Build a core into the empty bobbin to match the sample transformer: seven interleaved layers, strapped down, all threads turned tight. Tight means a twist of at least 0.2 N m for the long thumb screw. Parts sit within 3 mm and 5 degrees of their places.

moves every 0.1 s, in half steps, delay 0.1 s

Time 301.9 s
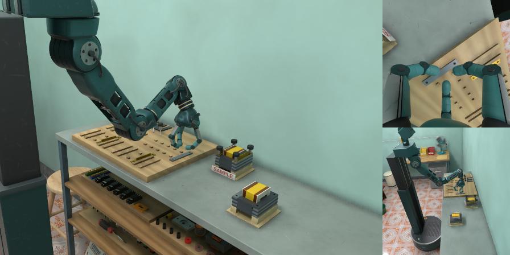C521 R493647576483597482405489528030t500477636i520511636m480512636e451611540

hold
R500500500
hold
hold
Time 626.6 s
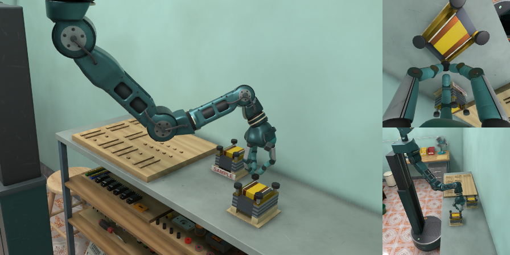C521 R554635514499600500406499534015t500484652i514508652m486508652e477598508

R500510500500566500500
R499510501501612501500m500500501
R500510500501622501500t500499501
R499510499500622503500
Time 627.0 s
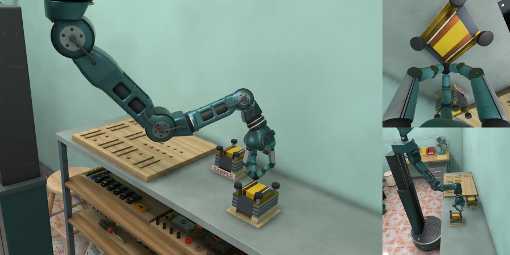C521 R554637514500600501416500555015t500485652i514508653m486508652e478597510

R499510499499622501500t500498501
R497508500497618503500
R497508500497610503500t500499501i498499499m502499499
R499506499499578501500
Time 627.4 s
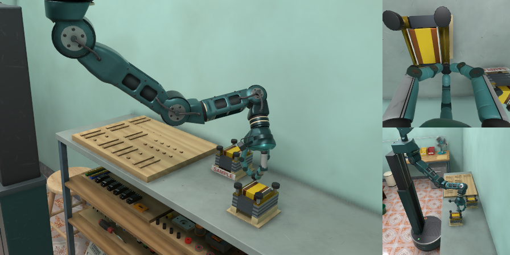C521 R555637514501600501487499599019t500482653i515509653m485509653e488583515

R497502497499534501500t500503500i497498499
R499500499499508501500t500504499m504498499
Rt500504498m505497498
R499500499t500504498
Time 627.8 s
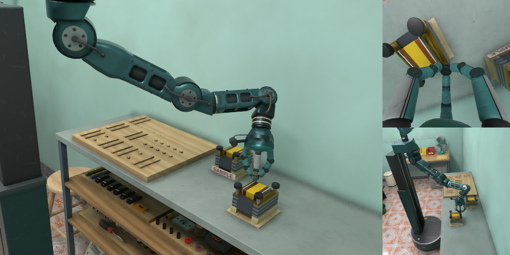C521 R554638514500600500522500598020t500481654i516509653m483510654e494574515

Rt500505497i496498498m506496497
R499500499500498500500t500504498
R500492500500474500500t500498498i502501498m501500497
R500480500500440500500t500496498i503502498m499500497
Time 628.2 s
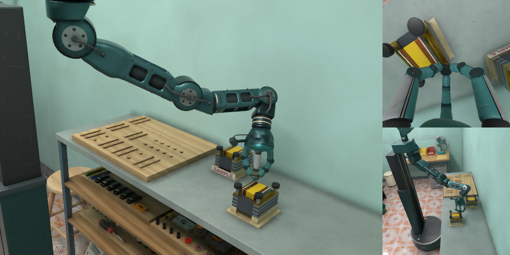C521 R554638514500600500521500598020t500482653i515509653m484510654e494574515

R500478500500418500500t500496498i504502498m499501497
R497488500500410500500t500497500i504502500m496502500
R499498499500406500500t500498501i502501501m496502501
R500502500500404500500m497502502
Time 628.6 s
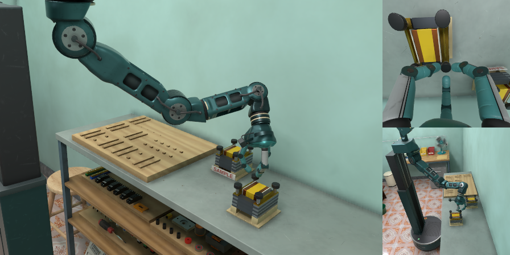C521 R554635514499600501469499595026t500478651i519511651m482510651e486587514

R501500499501404499500i501500501
R499500499501404499500
R499500499499406499500
R499500499499406499500
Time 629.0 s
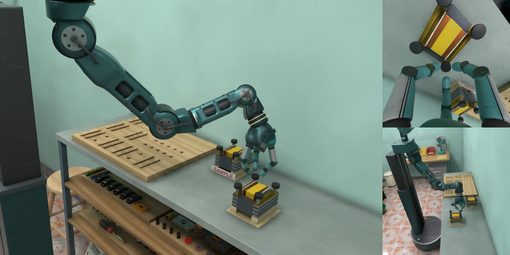C521 R554635514499600500414499551030t500476652i520512652m479512652e478596510

R500504500501426499500
R501512499501464499500
R501516499
R500516500
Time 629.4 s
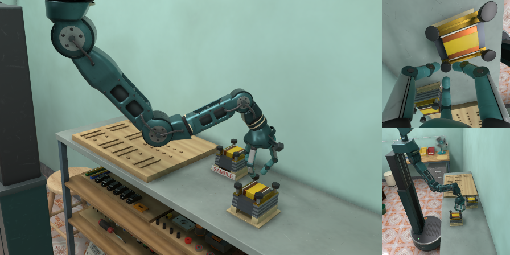C521 R554636514500600500400500503030t500476652i520512652m479512653e475600505

R499510501500500500500
hold
hold
hold
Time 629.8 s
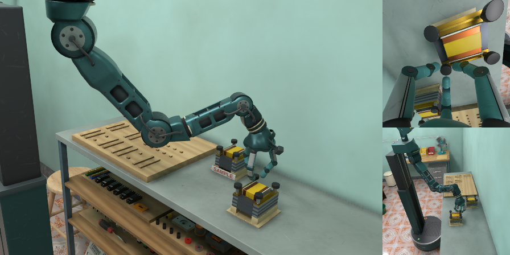C521 R554638514500600500400500503030t500476652i520512652m479512653e474600505

hold
hold
R501502499
hold
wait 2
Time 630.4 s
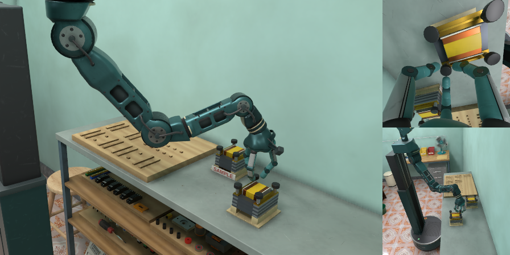C521 R554639514500600500400500503030t500476652i520512652m479512653e474600505

Rt500505500i496498500m504497500
hold
Rt500505500i496498500m505497500
Rt500505500i496498500m505497500
Rt500499500i496498500m501500500
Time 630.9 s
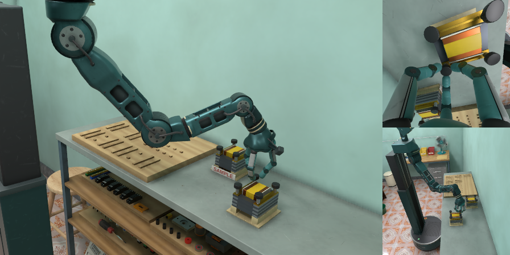C521 R555638514500600500400500503022t500481653i517510652m483510653e474600505

Rt500501499i499499499m503499498
R500500500t500512494i486492492m515491491
Rt500521489i477487484m525485483
Rt500521489i476486484m526485483
hold
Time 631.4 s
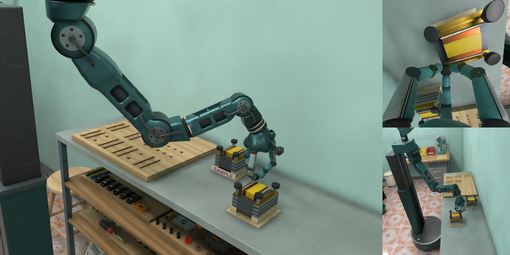C521 R555639514500600500400500503018t500483652i515509652m485509652e474600505

Rm524486484
hold
R500498500500512500500
R500498500500532500500
R500498500500550500500
R500498500500564500500
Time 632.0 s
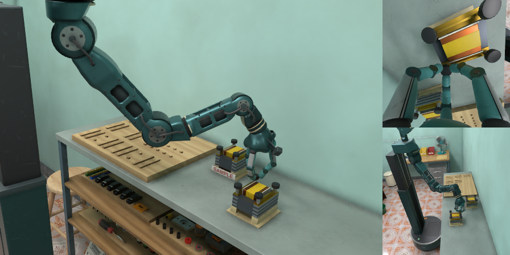C521 R555639514500600500401500514018t500483652i515508651m485509652e475600506

R500498500500572500500
R500498500500574500500
R500498500500574500500
R500498500500574500500
